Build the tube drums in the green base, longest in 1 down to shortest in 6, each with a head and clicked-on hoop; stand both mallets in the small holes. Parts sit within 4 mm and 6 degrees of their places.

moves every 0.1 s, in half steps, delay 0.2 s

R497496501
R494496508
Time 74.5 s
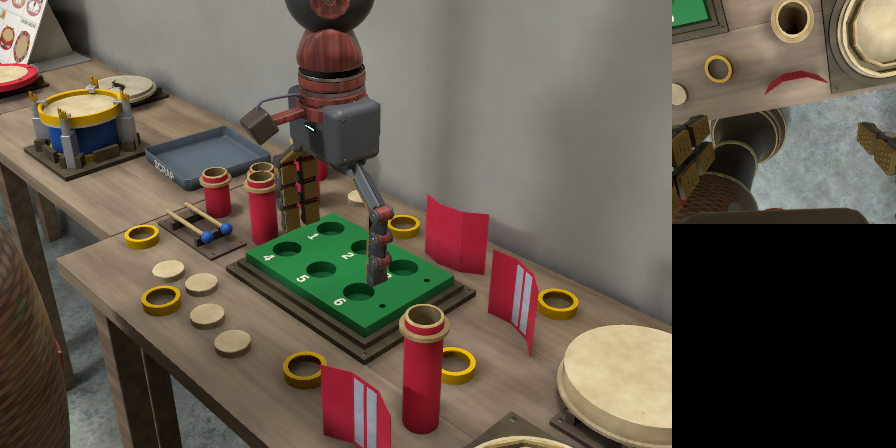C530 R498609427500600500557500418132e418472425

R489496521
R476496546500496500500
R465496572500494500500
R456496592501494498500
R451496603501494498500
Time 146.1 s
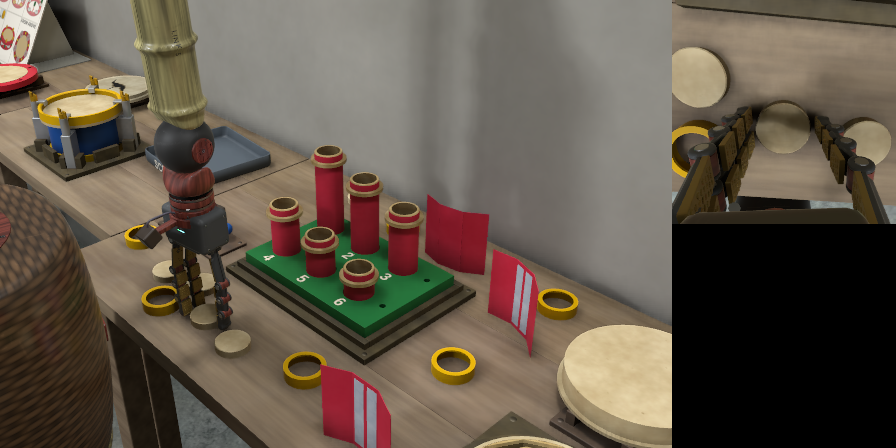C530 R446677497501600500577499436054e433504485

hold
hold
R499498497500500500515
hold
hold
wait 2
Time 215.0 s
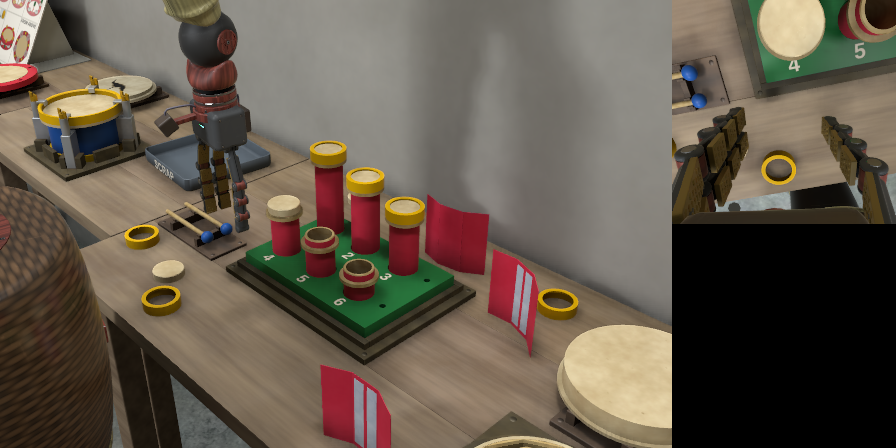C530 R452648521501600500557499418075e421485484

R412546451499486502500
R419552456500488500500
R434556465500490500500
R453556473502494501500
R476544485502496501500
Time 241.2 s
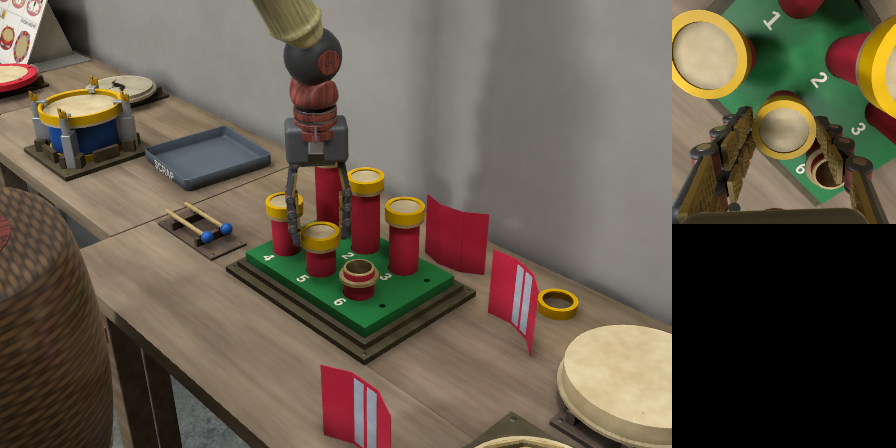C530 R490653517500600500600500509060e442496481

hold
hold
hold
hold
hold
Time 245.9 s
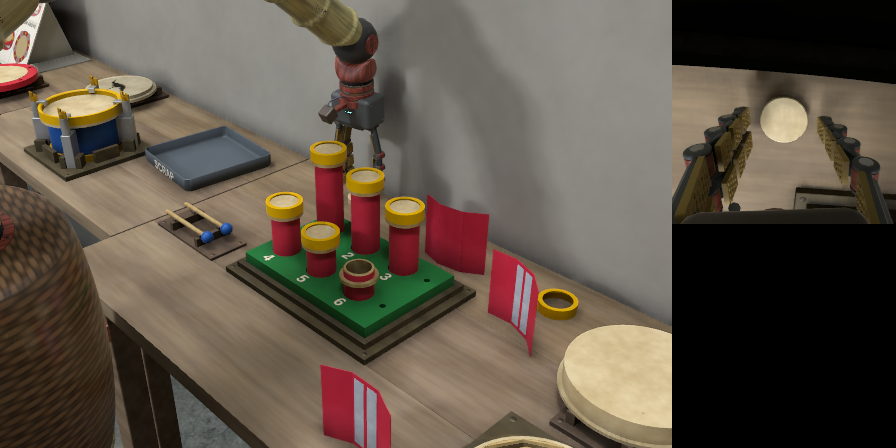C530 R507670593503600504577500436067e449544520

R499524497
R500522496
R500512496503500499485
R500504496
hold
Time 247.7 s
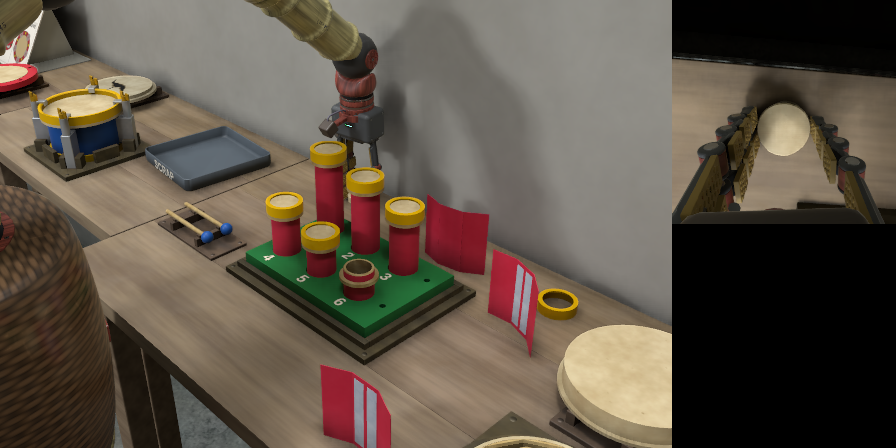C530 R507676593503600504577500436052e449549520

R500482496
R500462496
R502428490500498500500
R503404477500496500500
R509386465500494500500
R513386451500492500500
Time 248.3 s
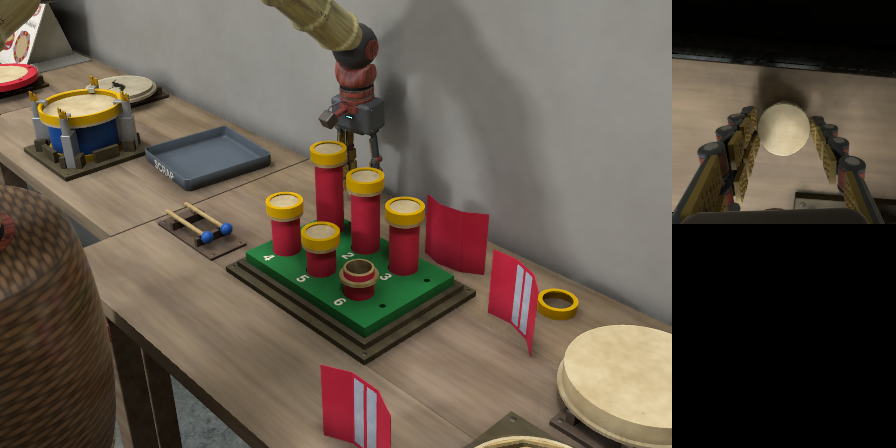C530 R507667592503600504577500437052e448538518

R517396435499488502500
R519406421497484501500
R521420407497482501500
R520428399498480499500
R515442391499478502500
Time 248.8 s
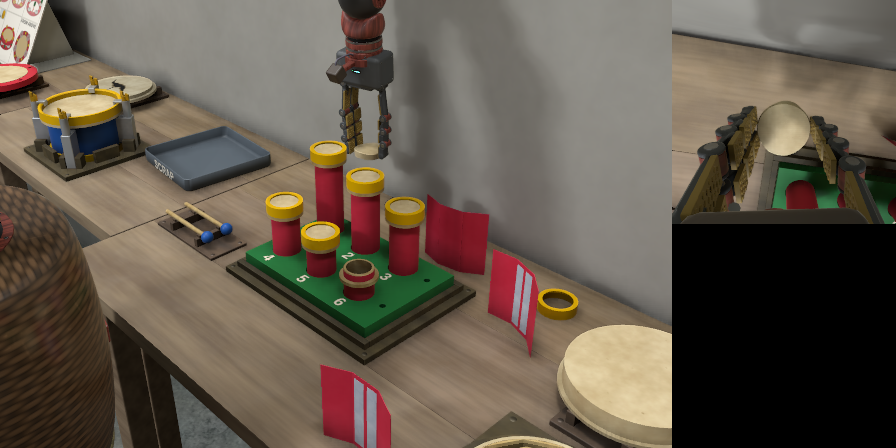C530 R511644580503600505582500443052e448520509

R511450385499478502500
R506460381497478501500
R502468379498476499500
R494476378497476501500
R490482378497476501500
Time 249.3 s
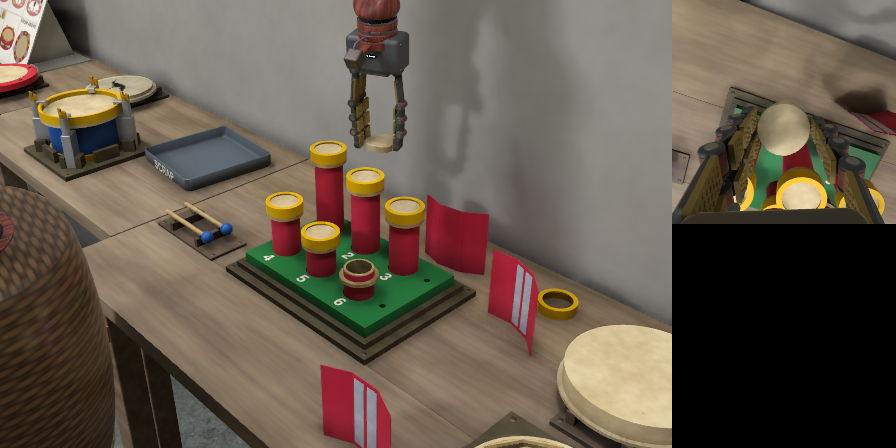C530 R515629551502600506592500461052e446498489

R483490377497476501500
R477500377498476499500
R471516381499476502500
R468532388499478502500
R469556401497480501500
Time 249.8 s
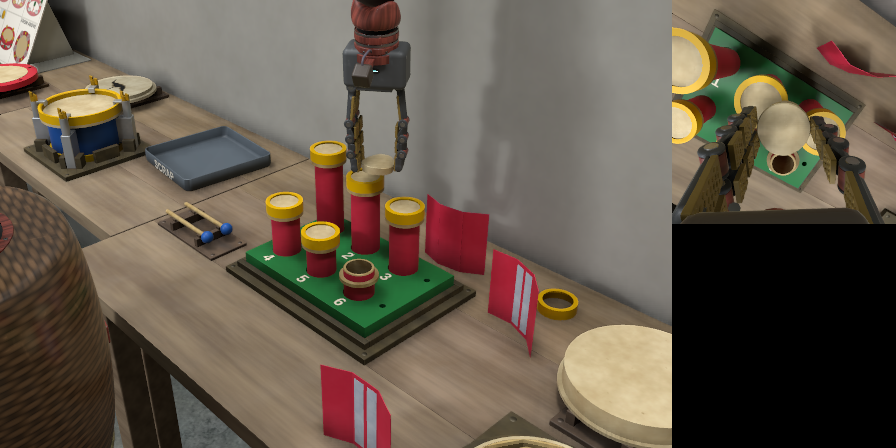C530 R512627521502600506598500481052e443488473

R470576417498484499500
R478588445498488499500
R486586468
R491566485
R494540493500498500500
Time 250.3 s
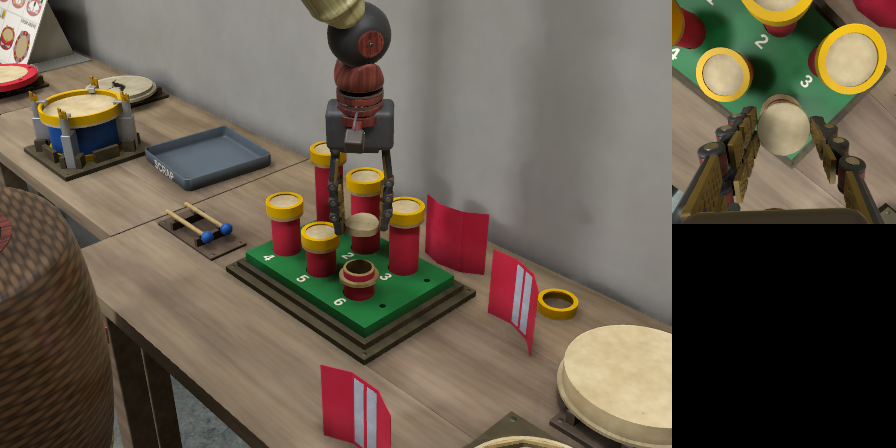C530 R506645501500600506600500495052e448494468

R499514497
hold
hold
R498496499
hold
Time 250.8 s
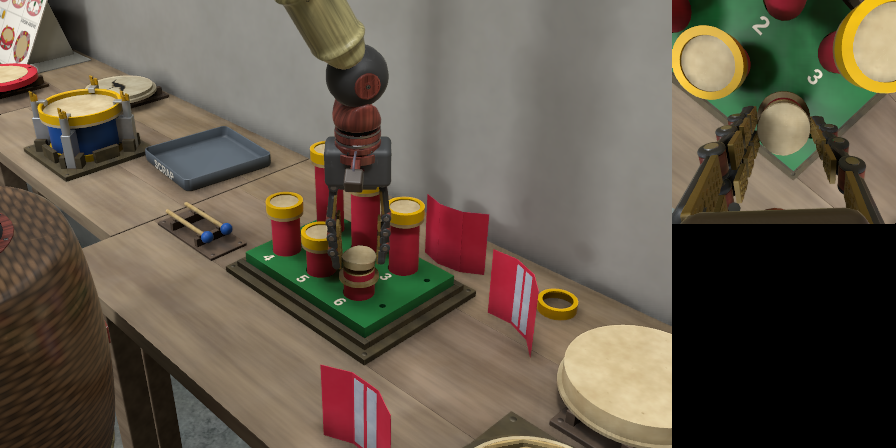C530 R505653499500600506600500496052e450497469

hold
hold
R498498499
hold
R498498499
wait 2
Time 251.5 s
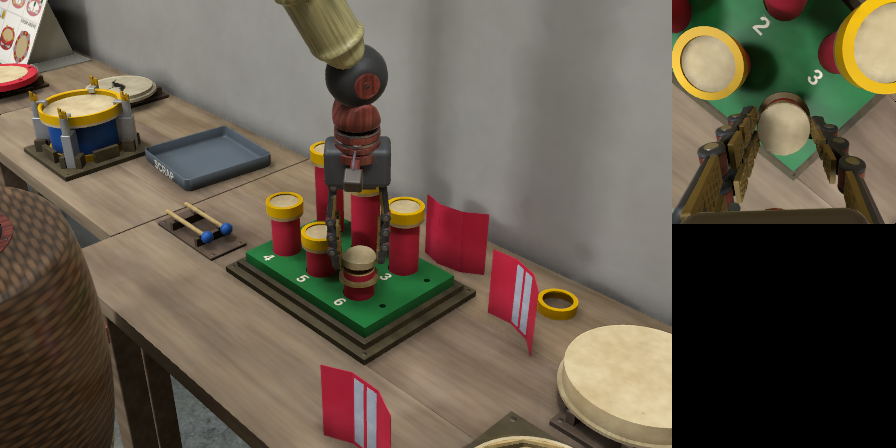C530 R505653500500600506600500496052e450498469

R498502499
R498506499
R498512499
R498514499
R497514497
R497510497500500500510
hold
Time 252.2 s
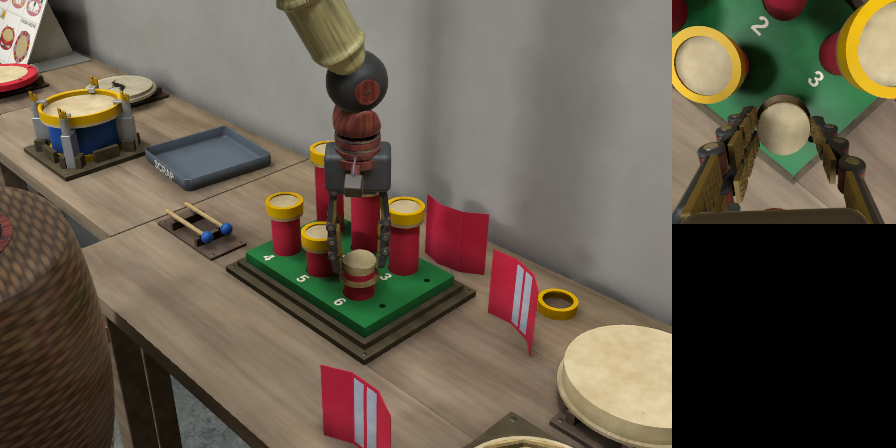C530 R505656500500600506600500496053e452500470

hold
hold
hold
hold
hold
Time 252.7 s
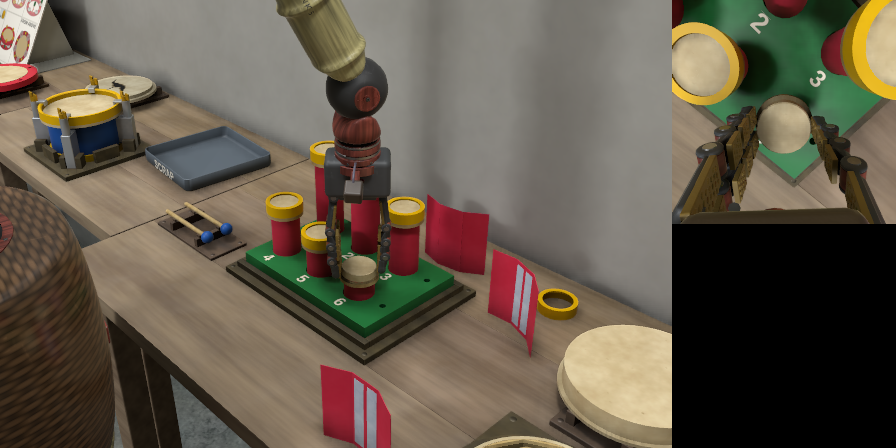C530 R505657500500600506600500496060e452500470

hold
R501484498
R505468498500500500512
R525444493
R547434488498500499500
R577436483
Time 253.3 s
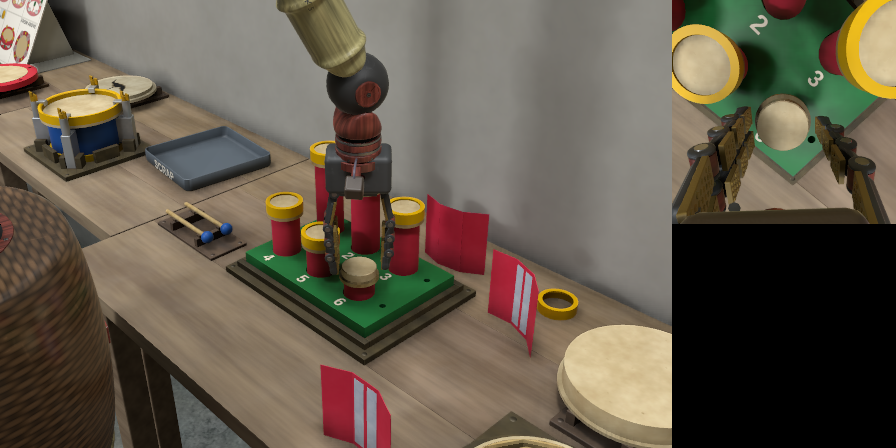C530 R506653500500600506600500496063e451497469

R597452483497500501500
R609470484
R613482490497502501500
R612488494496502498500
R610490498
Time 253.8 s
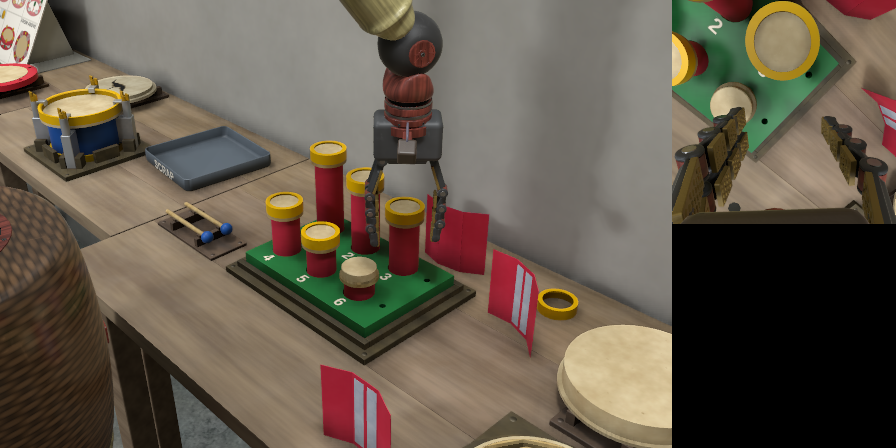C530 R528642497499600504600501497075e459500466

R608492501
R609494506498500499500
R612500509
R609510510497500497500
R596522511
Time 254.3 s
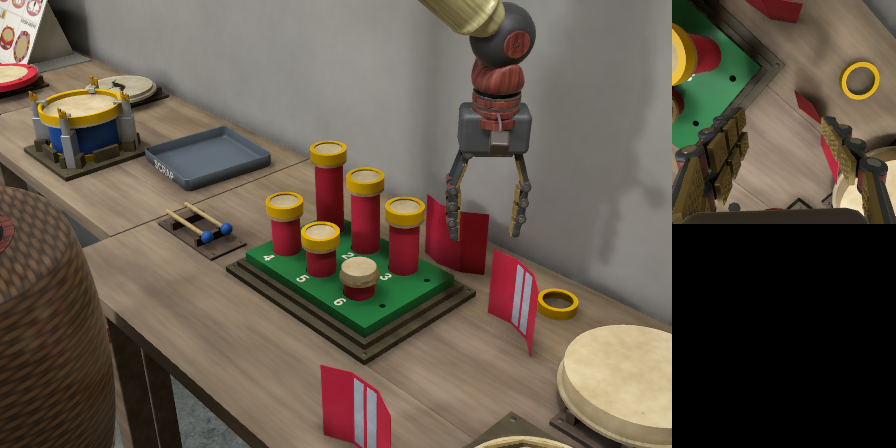C530 R556640497499600502600501496075e474517467

R582530512
R567544512499500497500
R550562511
R532580507
R515586505
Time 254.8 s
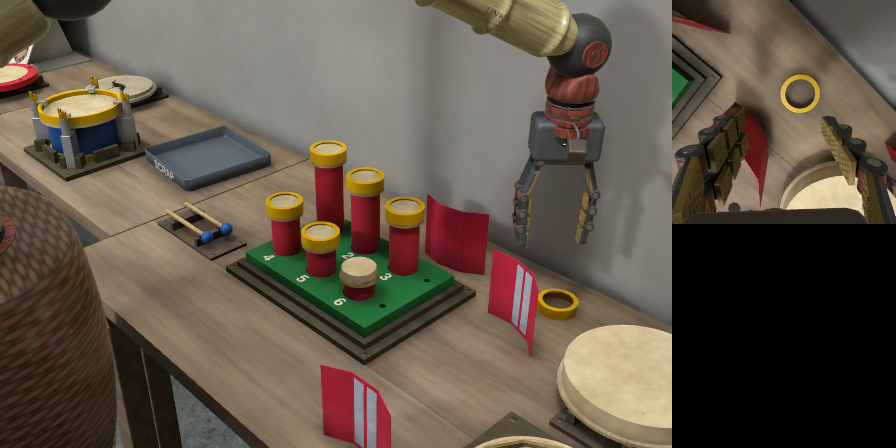C530 R579649500499600500600501496075e485546469

R501578503
R495556502
R493532501
R494512499e497552501
Re497546501
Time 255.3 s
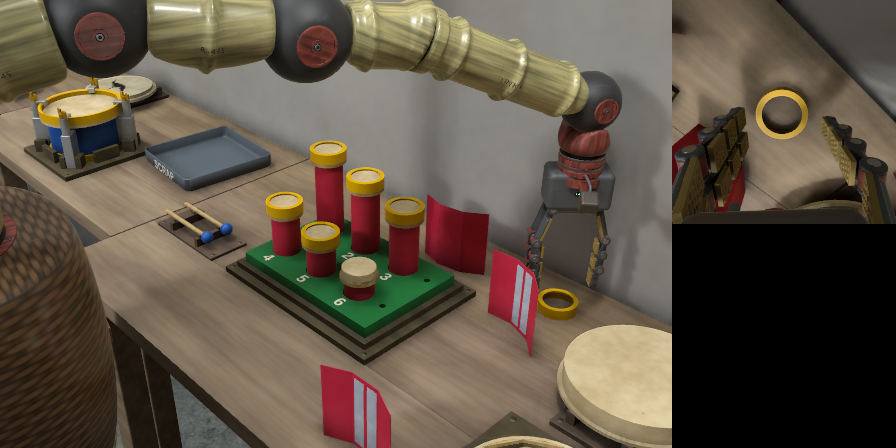C530 R583667501499600500600501496075e488564470

hold
hold
hold
hold
hold
R487494499
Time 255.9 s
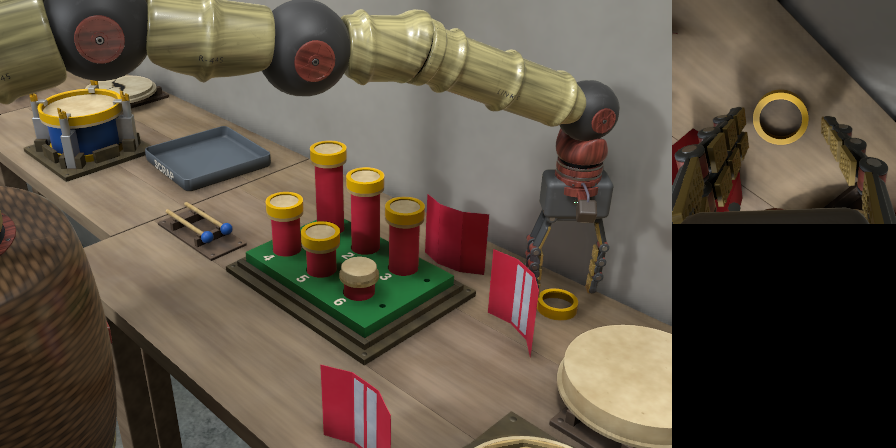C530 R583669501500600500600500496075e487566470

R485494500
hold
hold
hold
hold
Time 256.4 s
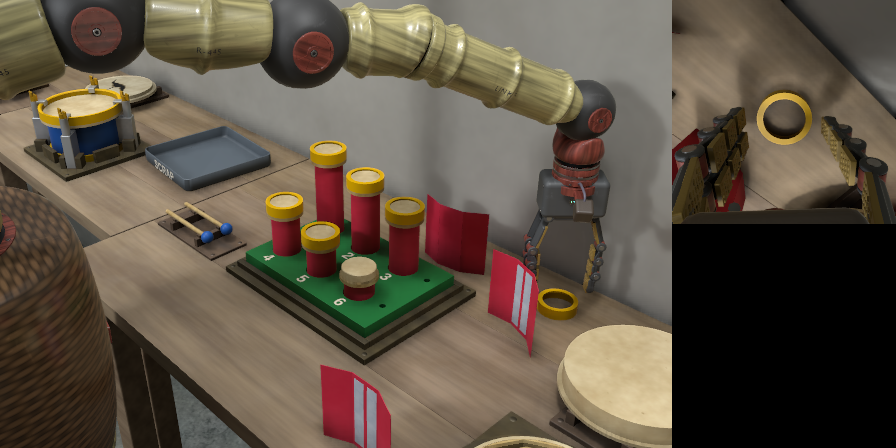C530 R582669501500600500600500496075e487563470

R494502499
R494510499
R494522499
R496526498
R494524498
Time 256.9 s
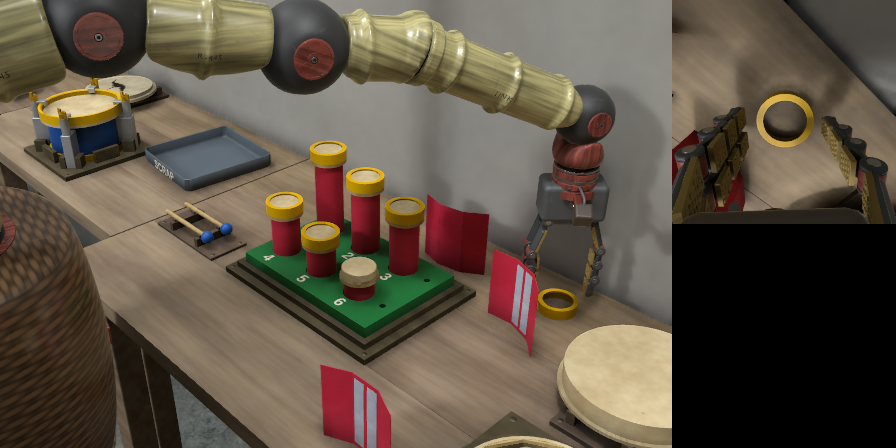C530 R582671501500600500600500496075e487565470

R492516499500500500477
R494504499
hold
hold
R490494498
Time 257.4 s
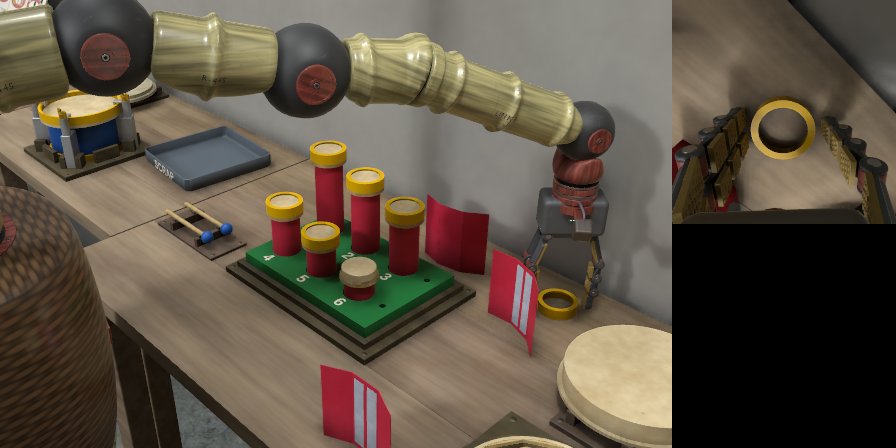C530 R582676501499600500600501496075e487572470

hold
hold
hold
hold
hold
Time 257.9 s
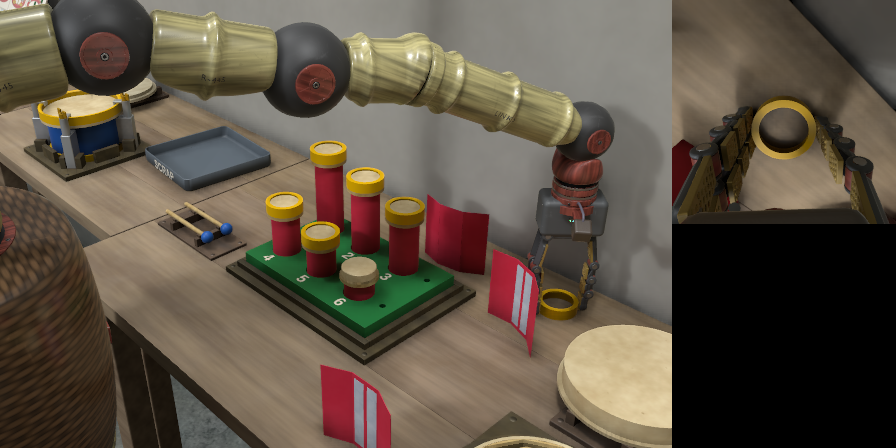C530 R582676501499600500600501496060e487572470

R492482499
R492462499
R494426499
R490400498
R484384497
R471384496500498500500
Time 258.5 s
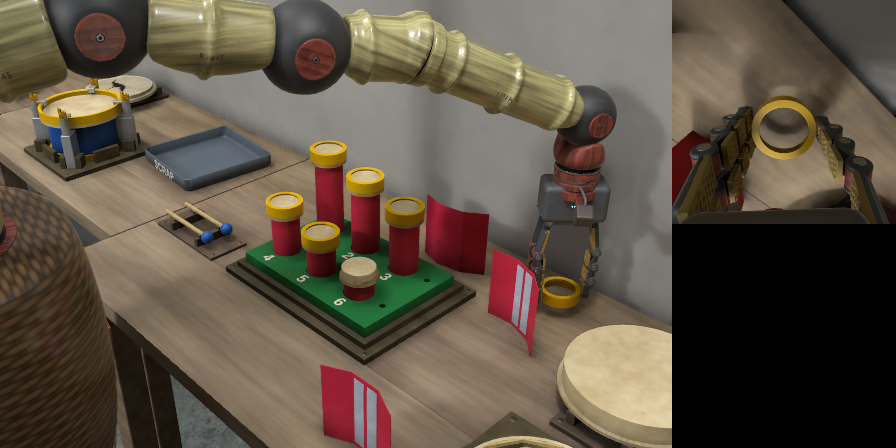C530 R582665501500600500600500496060e487559470

R452398495
R430414491499498502500
R407436488499496502500
R393452486
R381472488499496502500
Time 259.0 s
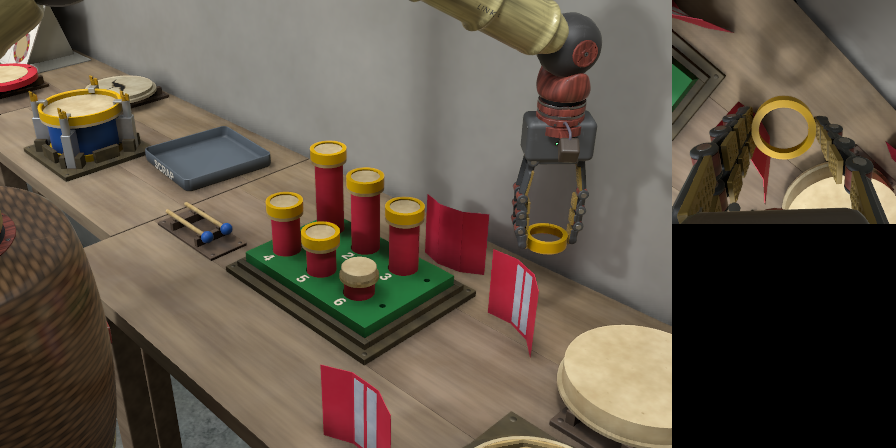C530 R572644499501600501600499497060e480534468

R378486489498494504500
R379500493498494504500
R380506496499494502500
R379512502499494502500
R380514505499494502500
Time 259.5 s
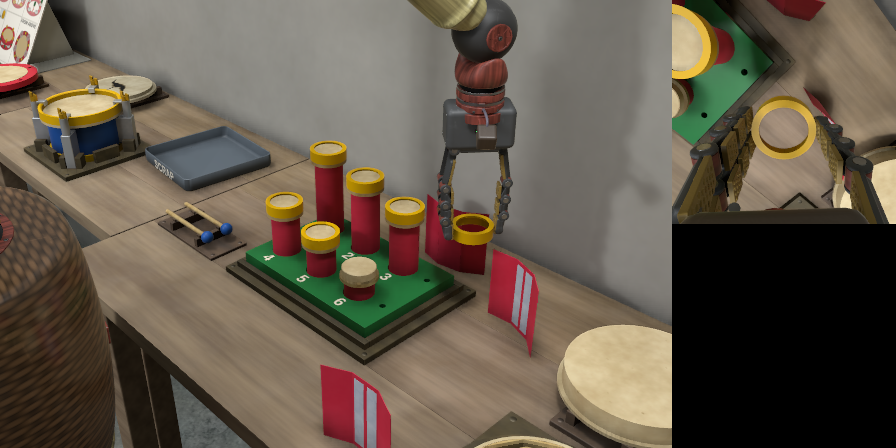C530 R540640496501600500600499502060e461505466

R380518509499494502500
R383520513501494503500
R398530515501494503500
R416540514
R445542511499496502500
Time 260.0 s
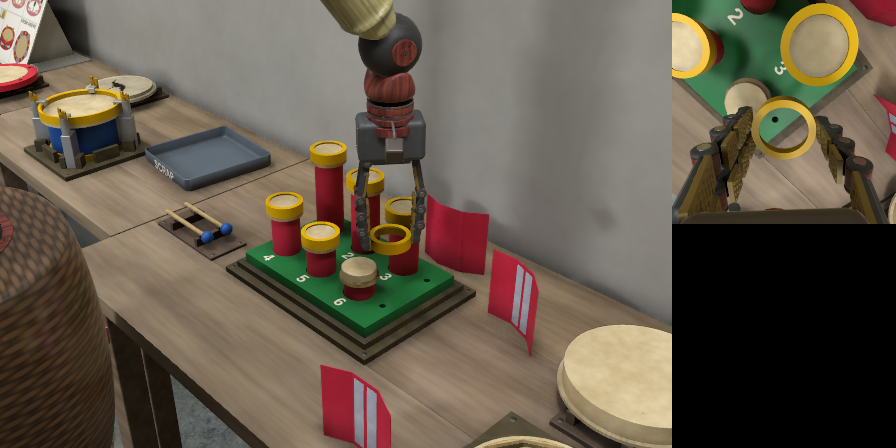C530 R511645499501600500600499508060e448497468

R474532504
R491518500
hold
hold
hold
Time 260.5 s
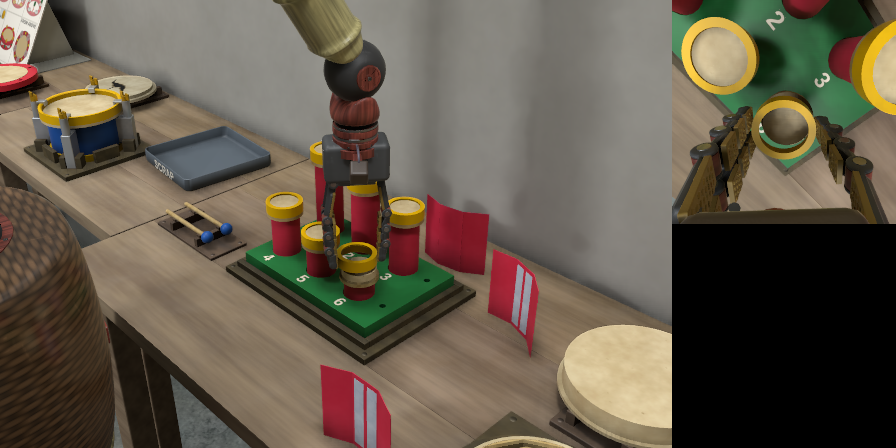C530 R504653500500600500600500509060e448499471

R499496497
hold
hold
R503498499
R505498498
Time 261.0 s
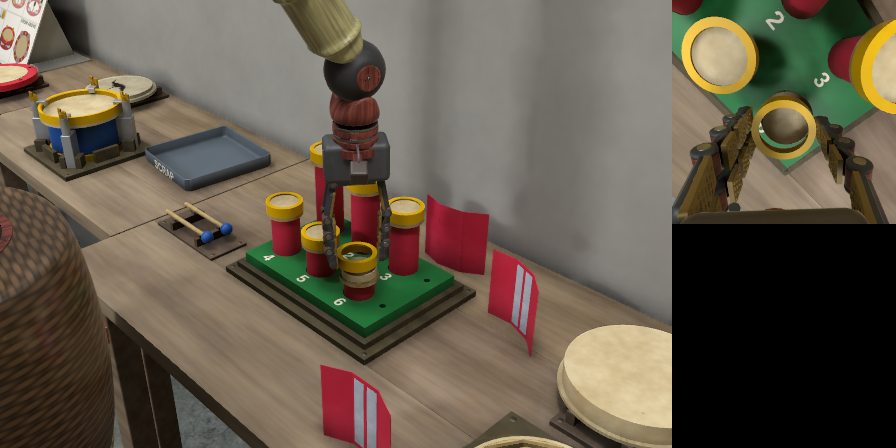C530 R504653500500600500600500509060e448499471

R506498496
hold
hold
hold
R496498498
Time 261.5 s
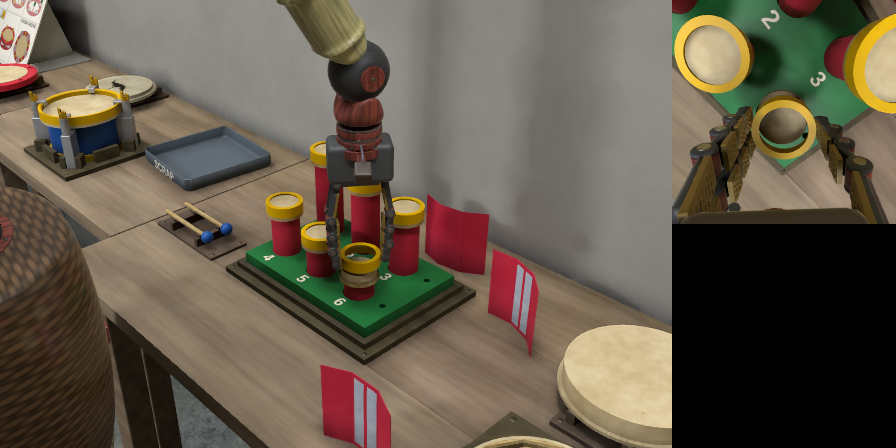C530 R505653500500600500600500509060e449500471

R498502499
R498506499
R498508499
R498510499
R499510497
R499510497
R499516497
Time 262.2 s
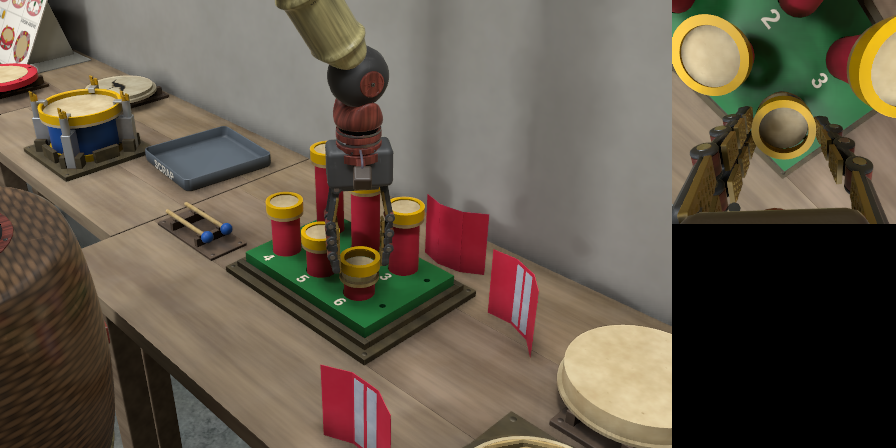C530 R505655500499600500600501509060e450501471

R499520497
R501498498500500500500
R499498497501500498500
hold
hold
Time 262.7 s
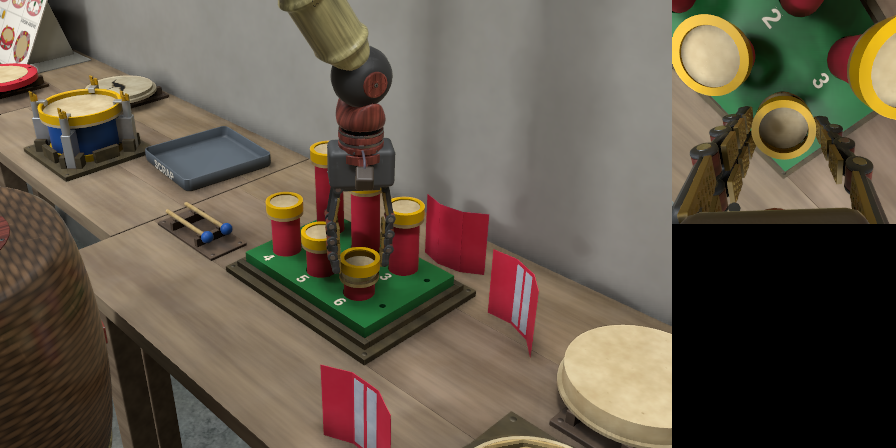C530 R506655500498600499600502509060e450502471

hold
hold
hold
hold
R499498497501500498500
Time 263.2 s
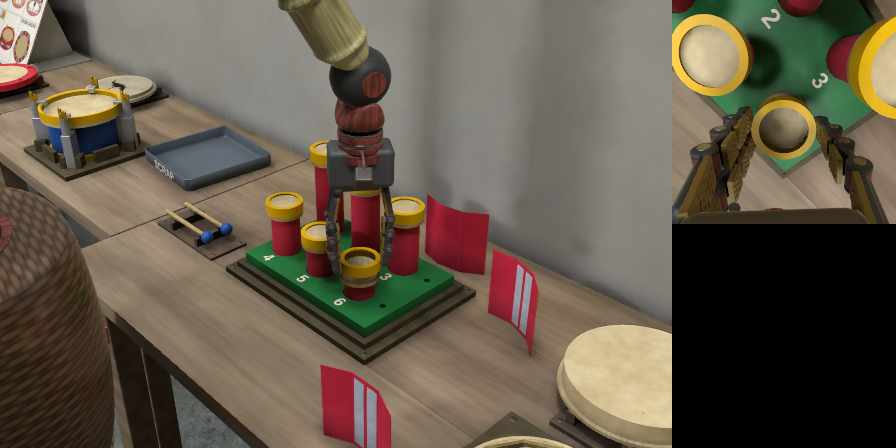C530 R505655500499600500600501509060e450501471

hold
R498500499
R498506499
R499510497
R499514497
R499518497
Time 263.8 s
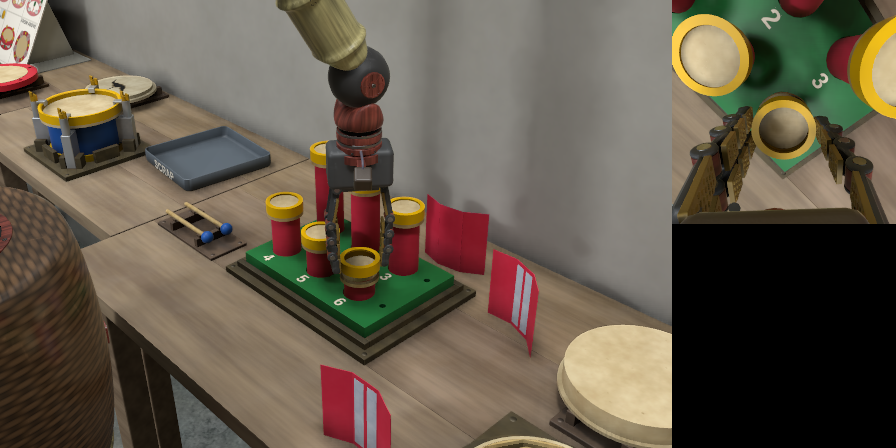C530 R505655500499600500600501509060e450502471

R498510499501500498500
R498508499
R499510497
hold
hold
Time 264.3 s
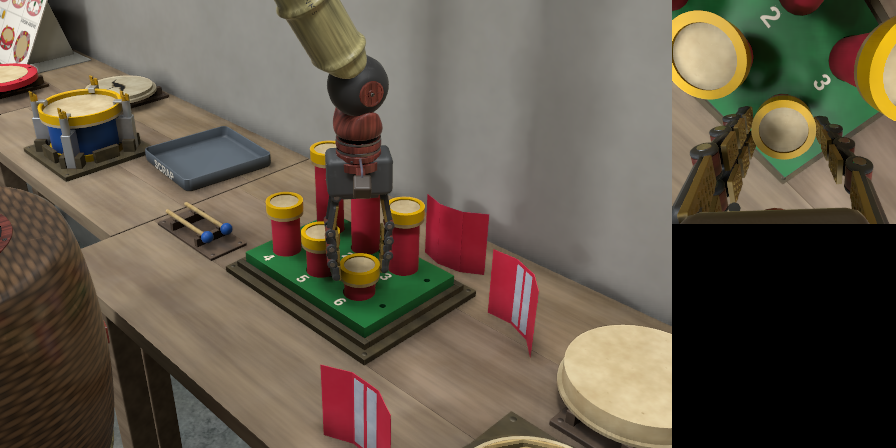C530 R505658500500600500600500509060e451503472

R498504499
R499500497
R499494497
R499488497
hold
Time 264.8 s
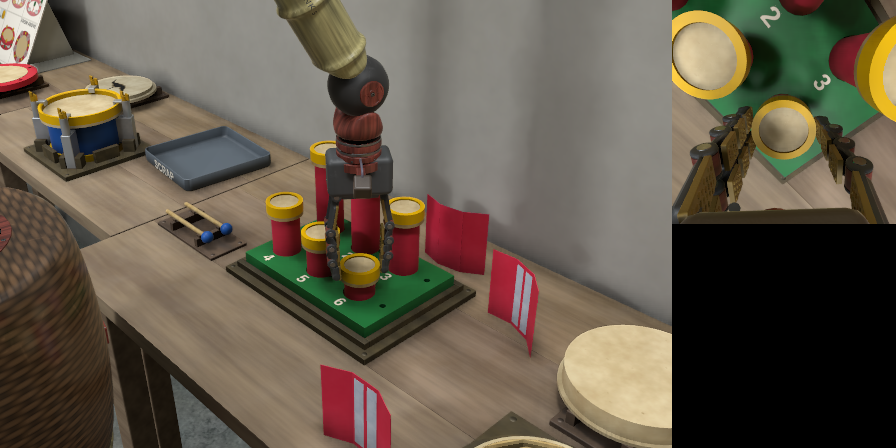C530 R505658500500600500600500509060e451503472

hold
hold
hold
hold
hold
R501502498
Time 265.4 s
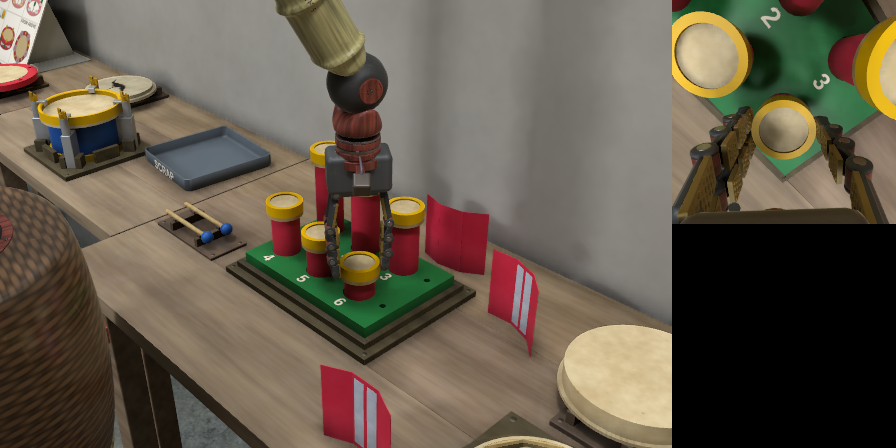C530 R505657500500600500600500509060e450502471

R501506498500500500510
R501506498
hold
hold
hold
hold
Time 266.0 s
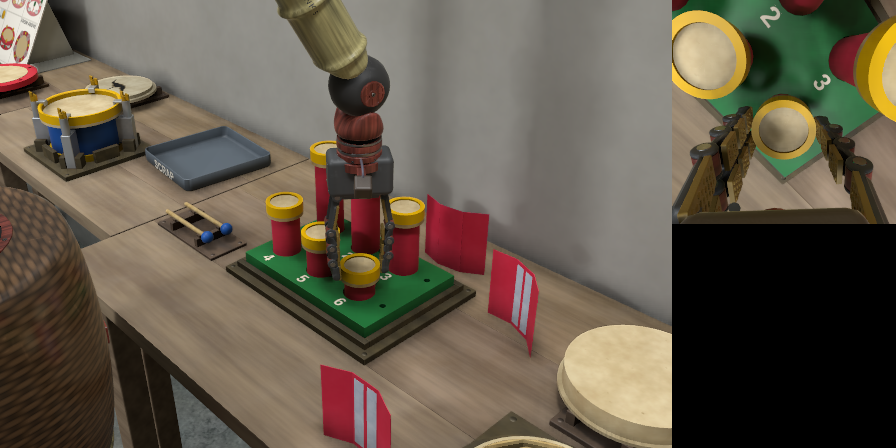C530 R505658500500600500600500509063e451503472

hold
hold
hold
hold
R496498498
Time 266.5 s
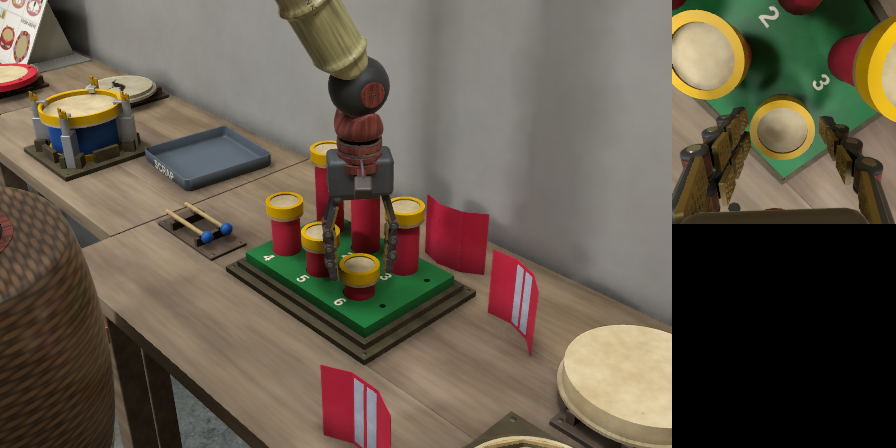C530 R505658500500600500600500509070e451503472

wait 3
R496482498
R491464500502498501500
R470440509503494503500
R445428516506490507460
R416434527510484511460
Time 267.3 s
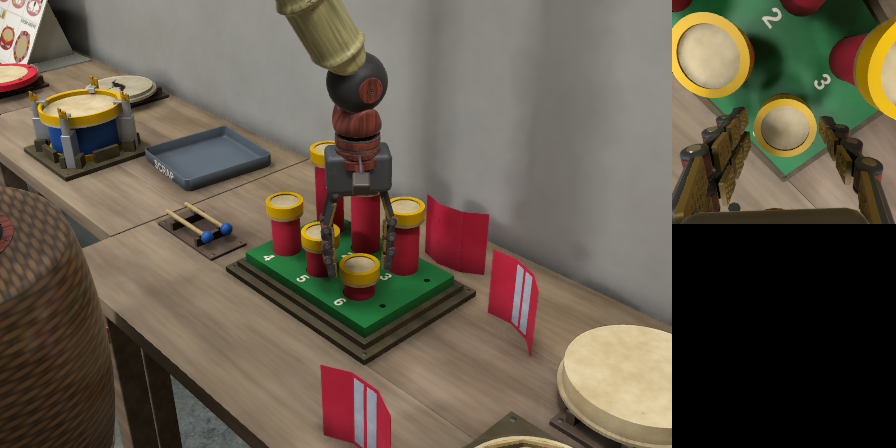C530 R504654501500600501599500510070e447499470

R399454537515480515460
R389478545517476516500
R390492553519476517460
R392502558519476517461
R397508562521476516500
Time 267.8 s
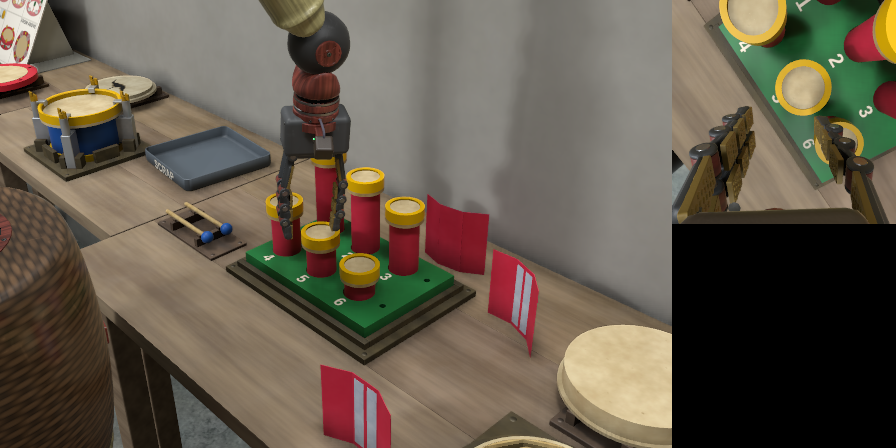C530 R482643509489599510596508526052e435489470

R399512567522476514500
R402516571523476512500
R405518574526478511500
R409522578526480511500
R416524583526480509500
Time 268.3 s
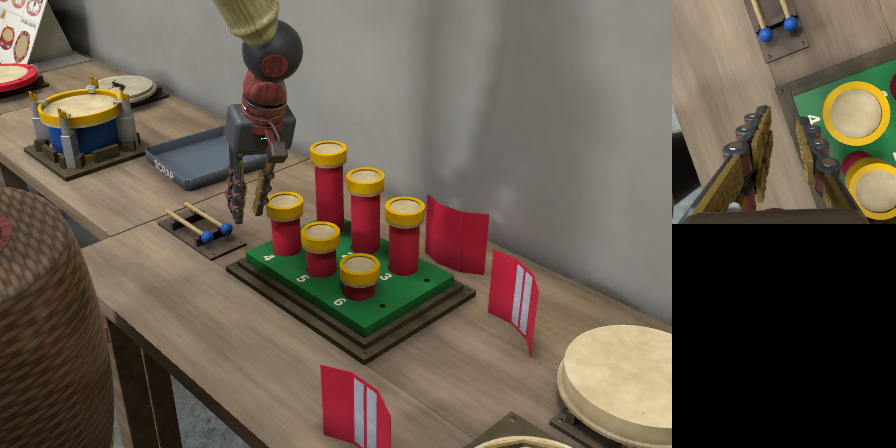C530 R456646526475594523588512547018e429492475

R421526586525480507500
R427532588526482505500
R432540586524484504500
R446552575523488503500
R459556559519490502500
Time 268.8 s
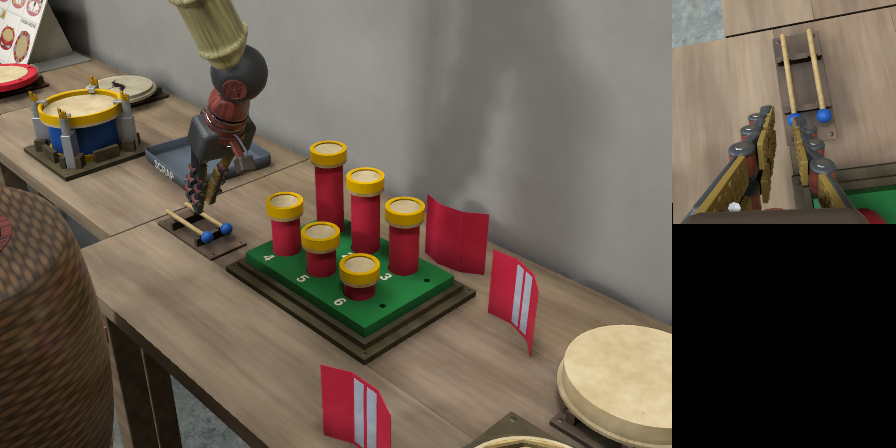C530 R438652546466587535579506561018e426501483

R477550534
R490534513506498501500
R497518501
R499504497
hold
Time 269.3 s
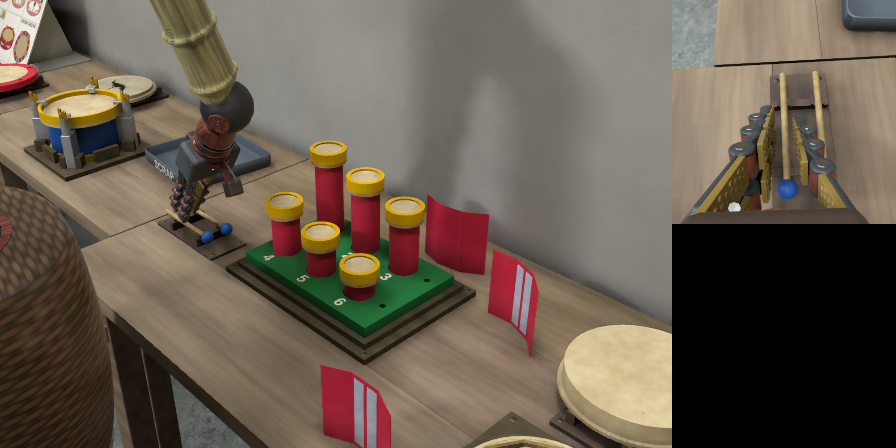C530 R429665559461582542574500568018e425515491

hold
hold
R499504497
R500512496
R500524496
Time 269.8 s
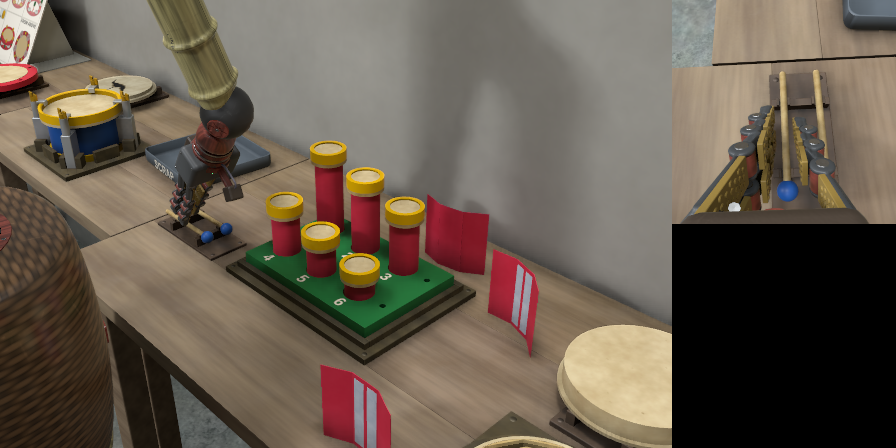C530 R429666559461582542574500567018e425516491

R501528498
R501524498
R499516497501498498483
R499506497
R498502495500500500500
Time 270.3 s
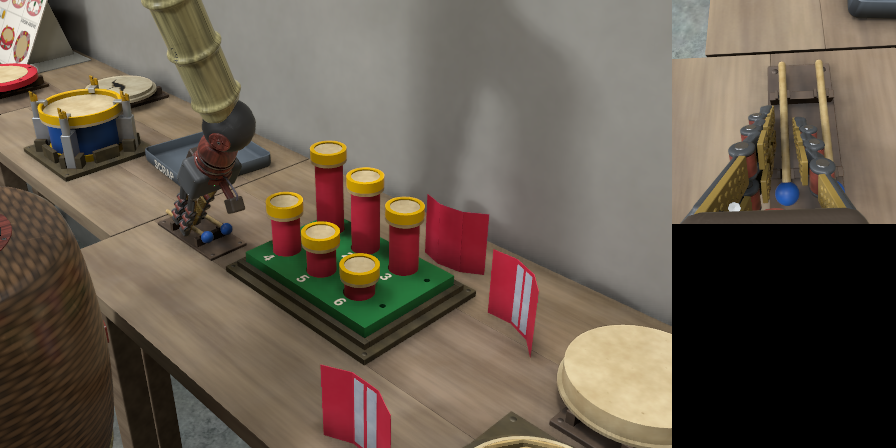C530 R429672559461582542574500568018e427521492

hold
hold
hold
hold
hold
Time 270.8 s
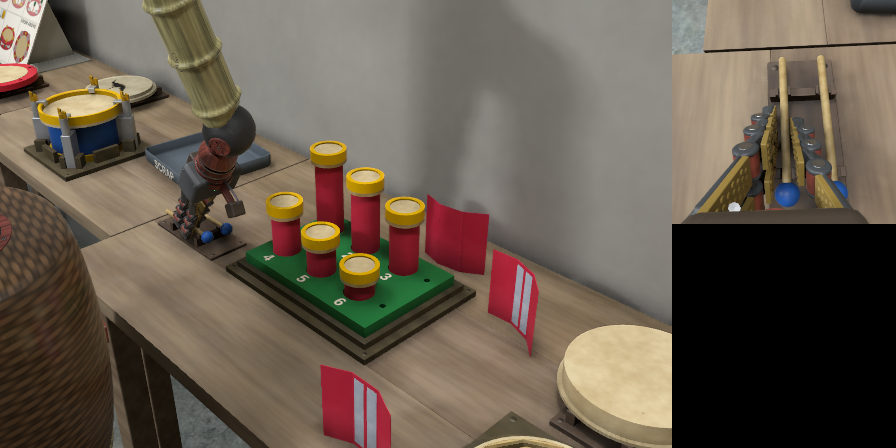C530 R429673559461582542573500568008e427522493

hold
hold
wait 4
R502482494
R505466489497498501500
R517442475488492502500
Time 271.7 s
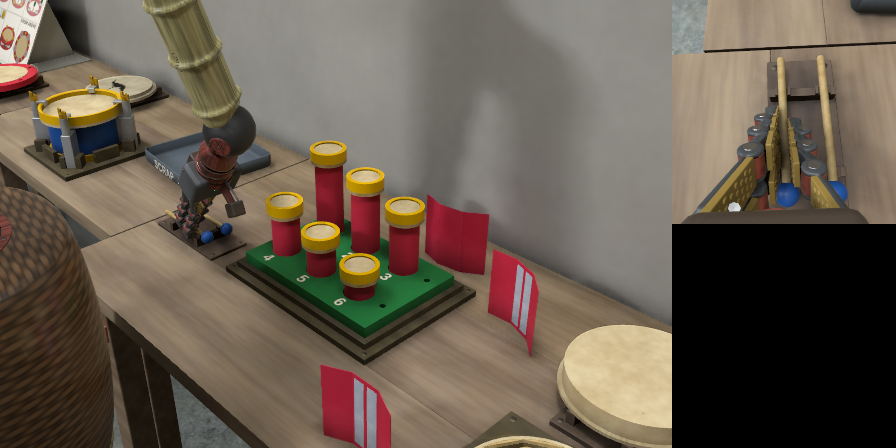C530 R429673558461582542573500568007e427521492

R527428457480484502500
R542430444471480501500
R548444436466480498500
R550456435463480495500
R550462435460480491500
